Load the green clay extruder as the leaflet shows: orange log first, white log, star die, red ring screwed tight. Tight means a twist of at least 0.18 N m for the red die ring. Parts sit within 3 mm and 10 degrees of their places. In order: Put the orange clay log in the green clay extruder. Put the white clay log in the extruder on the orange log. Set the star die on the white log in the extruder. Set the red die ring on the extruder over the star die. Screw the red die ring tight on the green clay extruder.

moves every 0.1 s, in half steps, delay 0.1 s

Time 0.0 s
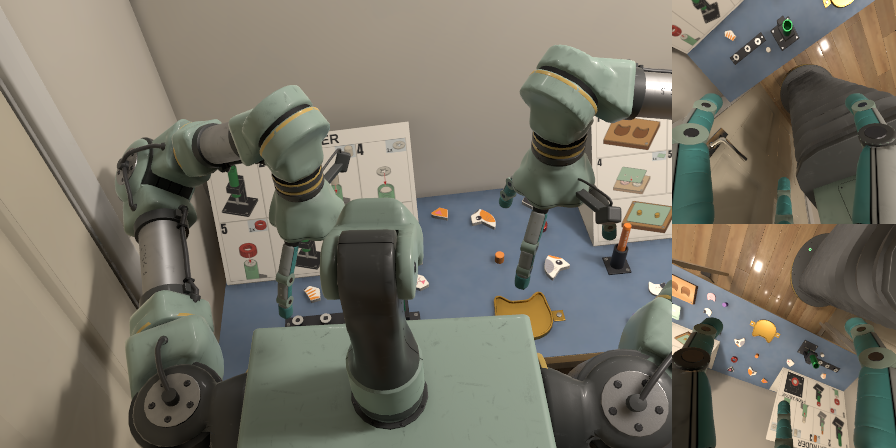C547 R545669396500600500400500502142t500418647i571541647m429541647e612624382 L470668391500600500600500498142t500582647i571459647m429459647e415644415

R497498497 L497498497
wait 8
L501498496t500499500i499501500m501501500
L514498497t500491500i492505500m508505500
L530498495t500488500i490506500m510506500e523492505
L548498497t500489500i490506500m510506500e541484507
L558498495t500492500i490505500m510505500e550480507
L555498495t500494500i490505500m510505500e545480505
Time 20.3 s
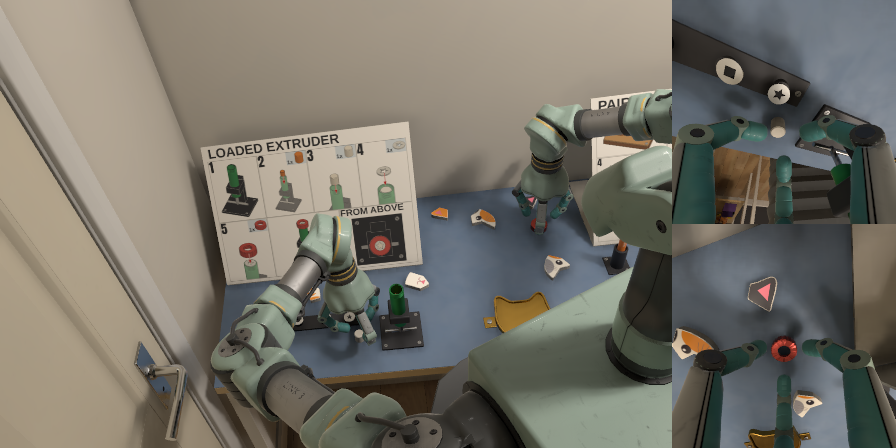C547 R570762487500600500572500431043t500472647i526515647m474515647e615669444 L474762426512598487556504582036t500525632i523487632m477487632e443693367

R500518497t500506500i496498500m504497500 L491516494t500498500i496503500m504503500
Rt500506500i495498500m504498500 L496516496t500498500i496503500m504503500
Rt500506500i495498500m504498500 L499514496t500497500i496503500m504503500
Rt500506500i495497500m504498500 L500510497t500497500i496502500m504502500
Rt500502499i499499499m501499499 Lt500496500i496502500m504502500
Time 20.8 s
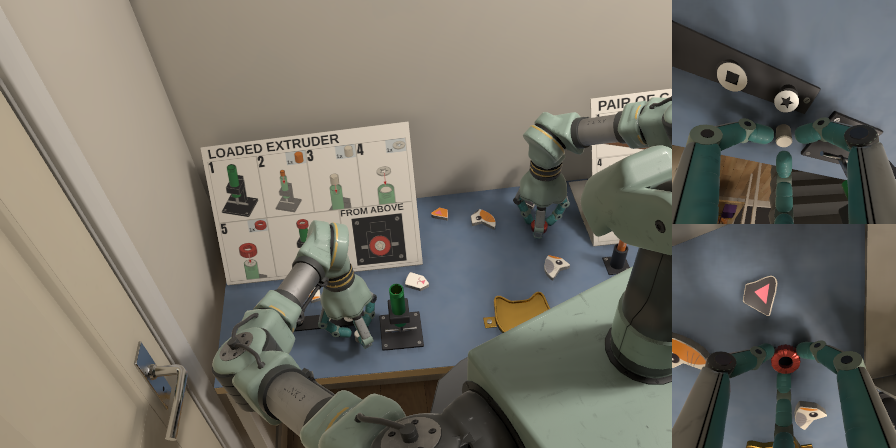C547 R570765487500600500572500431031t500479647i521513647m478512647e614671443 L473765425512598487556504582024t500521633i517490632m483490632e443695367

Rt500504497i495496497m505497497 Lt500496500i496502500m504502500
Rt500508496i490494495m510494495 Lt500496500i496502500m504502500
Rt500510496i488493495m512493495 Lt500496500i496502500m504502500
Rm511494496 Lt500501500i499500500m501500500
Lt500499499i497502498m503502498
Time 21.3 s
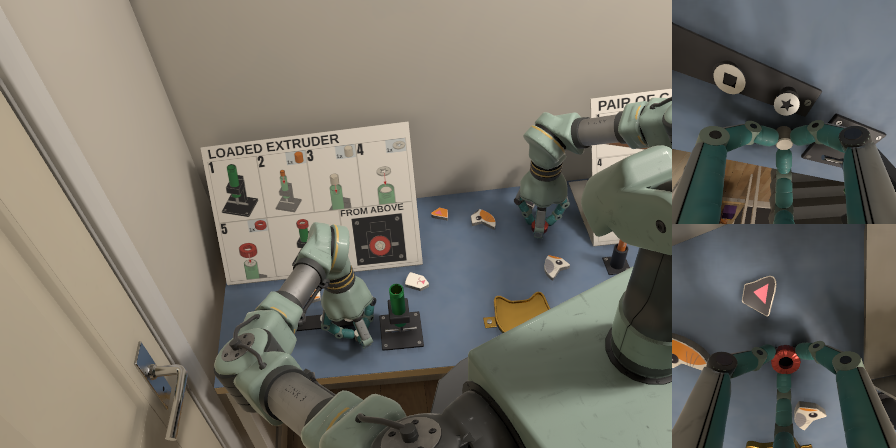C547 R570765487500600500572500431028t500481646i520512646m480512646e614671443 L473766426512598487556504582015t500516633i513492633m487492633e444695367

Lt500497497i495503496m505503496
Rt500508496 Lt500495496i493504494m507504494
Li493504495m507504495
Lt500496498
R499488496 L500486497m506503497
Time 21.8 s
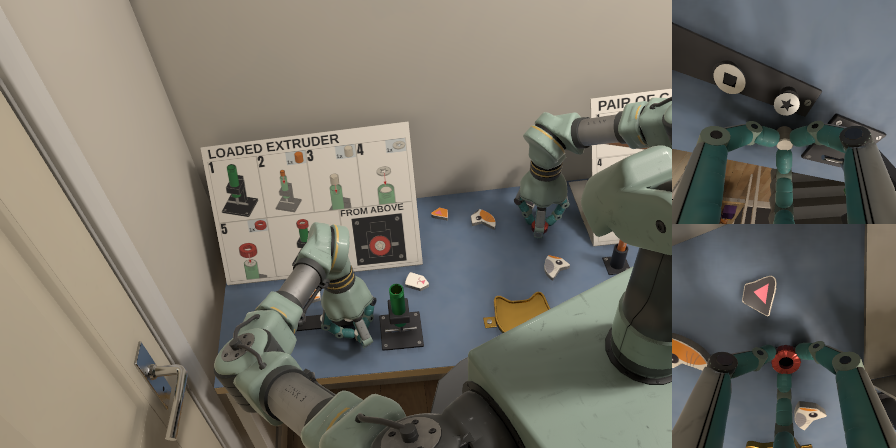C547 R570765487500600500572500431028t500481646i520512646m480512646e614671443 L473766425512598487556504582014t500516632i513493632m488493631e444695367

R499474496 L499468496
R497452489500496500500 L499436496501494501500e486478503
R494432477500490500500 L500404497500486503500
R487418459500478500500 L507378499501470504500
R480414438500462500500e523436503 L517362497500452506500
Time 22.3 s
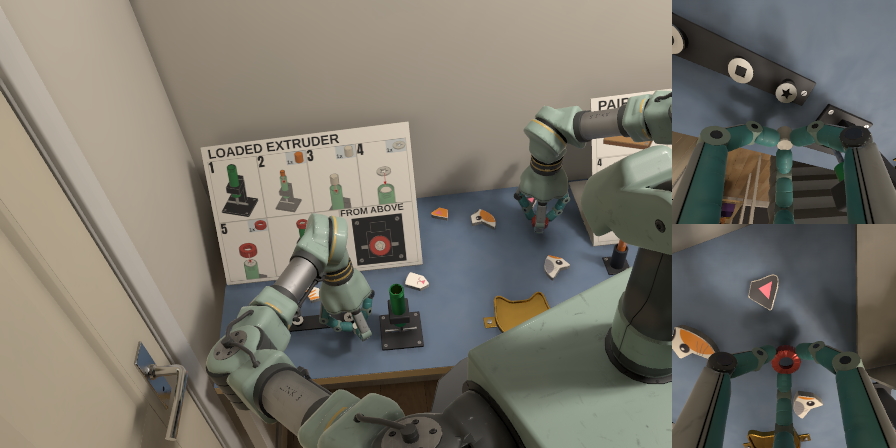C547 R569758485500600500574500433028t500481646i520512646m480512646e618665444 L473756425512599488553504585014t500516632i513493632m488493632e440689367

R472416422500446500500 L535362495501436507500
R468418413500432500500 L559368494503424508500
R468420410500426500500 L578386495503422508500e512456534
R468420410499422501500 L588406496503426508500e522460541
R469420408497422500500 L581430498504440507500e527466541
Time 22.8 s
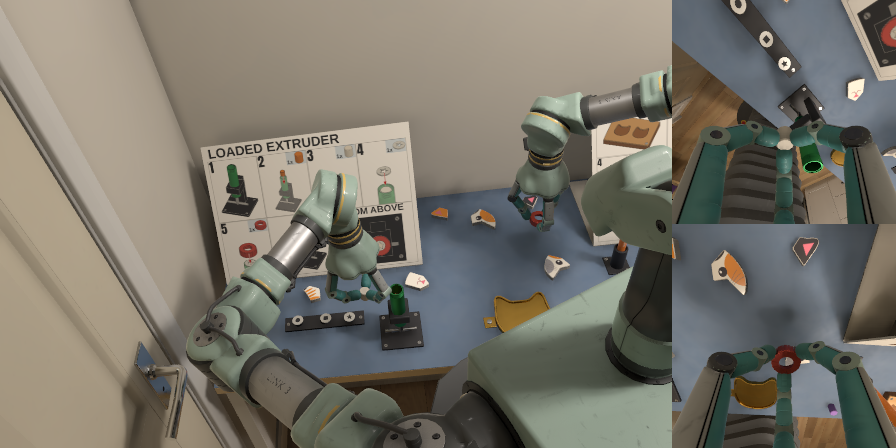C547 R563741470499600501595501469028t500481646i520512646m480512646e623652443 L483729425510599496507503600014t500516632i513493632m488493632e439679371

R468420410499422499500 L565452497503456506500e526474534
R468420410499422499500 L542470497503472503500e519480524
R467424411500422500500
R470430417499426499500
R474436427500432500500 L500496497
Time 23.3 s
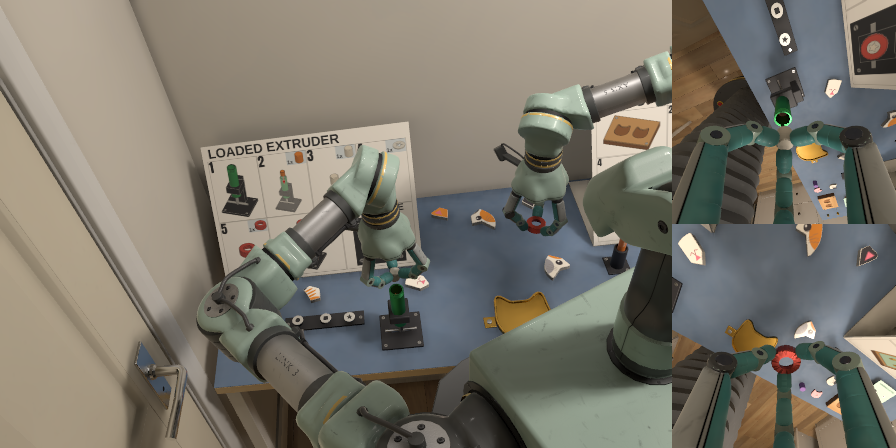C547 R557725451499600500597500525028t500481646i520512646m480512646e622640443 L494721426507600500481501598014t500516632i513493632m488493632e442675375

R481448442499444499500
R485462455497460500500
R490476470497476500500
R496486484
R499492493500496500500
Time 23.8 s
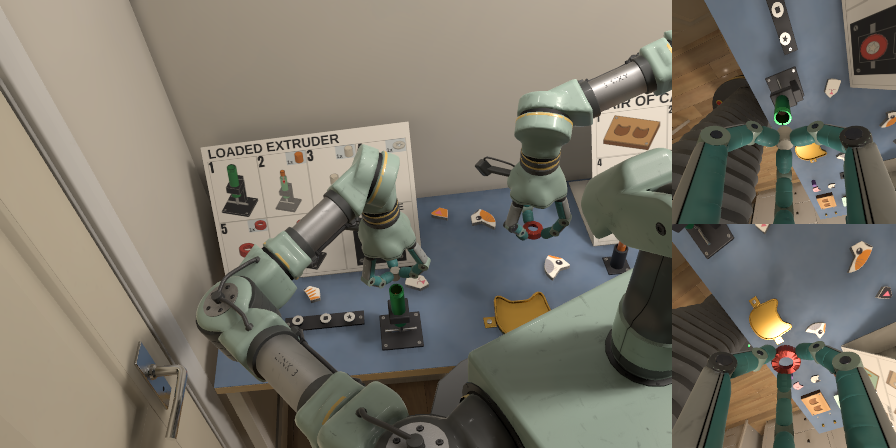C547 R553717441500600500583500556028t500481646i520512646m480512646e620635442 L494721426508600500481502598014t500516632i513493632m488493632e442675375

Rt500508497i488494494m511493495
hold
hold
L497514494499500496500
L497530494496500490500
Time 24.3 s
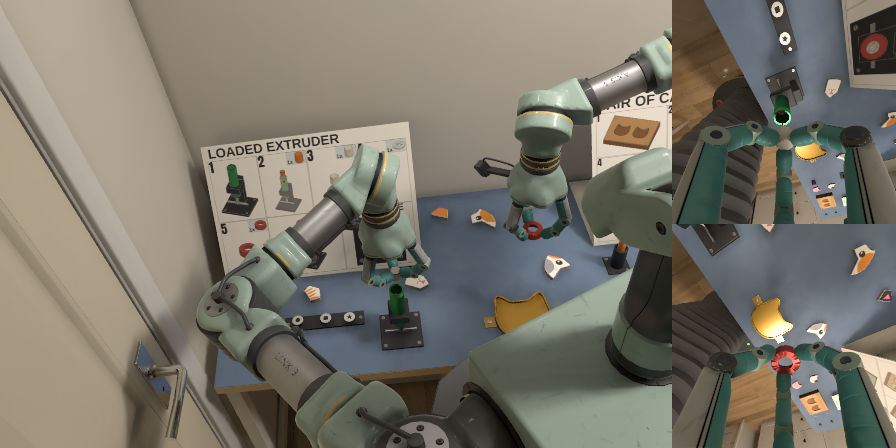C547 R553716441500600500582500557028t500480646i519512646m479511646e620635442 L494721426508600500481502598014t500516632i513493632m488493632e442676375

L494542494491500483500
L496542496490500479500
L497534497491500483500
Ri490494496 L500526497
L500512497499500496500
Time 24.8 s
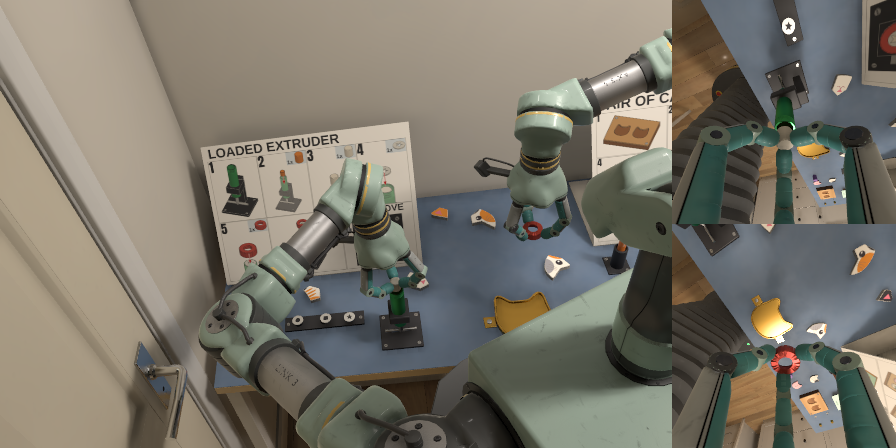C547 R553716441500600499582500557028t500480646i519512646m479511646e620635442 L493729425519598494482510598014t500516632i513493632m488493632e442683372

hold
hold
hold
hold
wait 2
L500498497500496500500t500498499i496502498m503502498
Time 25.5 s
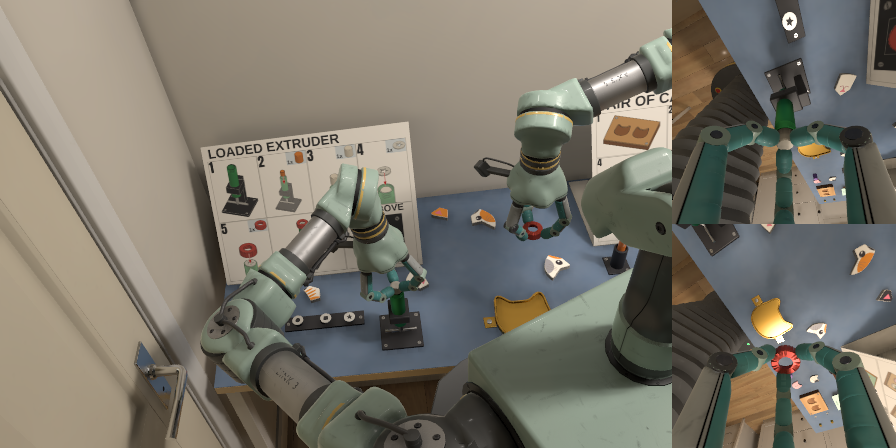C547 R553716441500600499583500557028t500480646i520512646m479511646e620635442 L493730425520598494482510598014t500516632i513493632m488493632e442683372

Lt500499500i499500500m501500500
Lt500502500i501499500m499499500
L500496497500502500500t500503500i503499500m498499500
Lt500504499i504498499m497498499
Rt500508497i490493495m512495495 L499494499t500508500i508496500m492496500
